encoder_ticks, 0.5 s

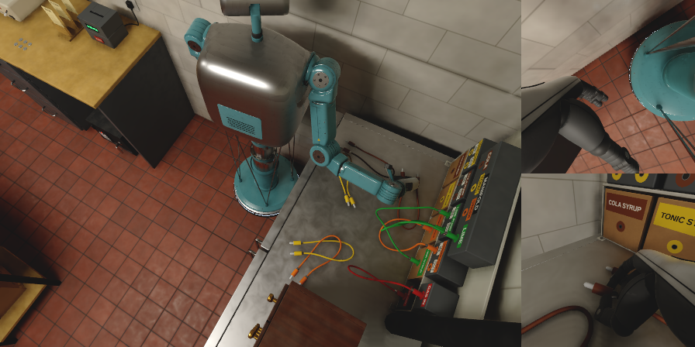R joints -26 13 111 84 68 -86 -17, -50 -655 1071, 56 18 -81, 31 -95 0, 2, tips 18 35 105, 19 60 106, 7 45 63. L joints 6 6 -33 24 18 -38 25, 93 230 657, -75 -4 -66, -65 -16 75, 96, tips 15 12 123, 21 -106 124, 4 -106 125. Torso joints 526. Base. Camera -701 -373 2282, 33 20 -92, 41 -91 -5
1749,2193,3311,3002,2827,1064,1853,2,18,35,105,19,60,106,7,45,63,2114,2115,1674,2319,2248,1611,2331,96,15,12,123,21,-106,124,4,-106,125,526,0,0,2048

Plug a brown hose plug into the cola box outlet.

1730,2200,3322,3047,2840,1036,1904,0,19,46,100,20,49,102,7,45,63,2114,2115,1674,2319,2247,1611,2332,96,15,12,123,21,-106,124,4,-106,125,526,0,0,2048
